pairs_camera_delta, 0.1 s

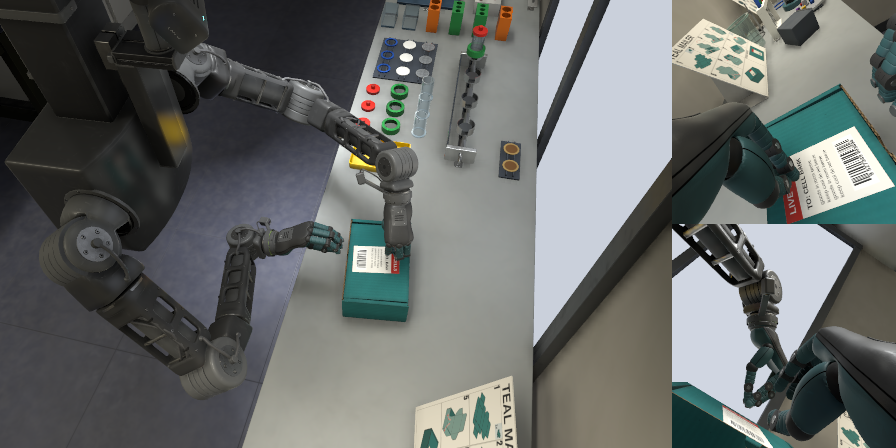R -3 50 1250, 90 34 28, 43 -49 -76, 21, tips 15 29 124, 21 64 125, 4 64 125, -13 65 121. L 132 66 1255, 3 58 81, -6 -81 58, 0, tips 11 -43 121, 22 -47 124, 2 -52 126, -13 -51 122. Base. Camera 1178, -2 -58 -81

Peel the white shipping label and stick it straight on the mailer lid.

R: position x=+0 y=+0 z=+0 grip=+1 thumb thumb_x=+0 thumb_y=-1 thumb_z=+0 index index_x=+0 index_y=+0 index_z=+0 middle middle_x=+0 middle_y=+0 middle_z=+1 ring ring_x=+0 ring_y=+0 ring_z=+0 | L: position x=-37 y=+2 z=+11 rotation rx=+0.1 ry=-0.1 rz=+0.1 thumb thumb_x=+1 thumb_y=+1 thumb_z=+1 index index_x=+1 index_y=-4 index_z=+1 middle middle_x=+0 middle_y=+0 middle_z=+0 | base forward=+0 left=+0 turn_left=+0.0
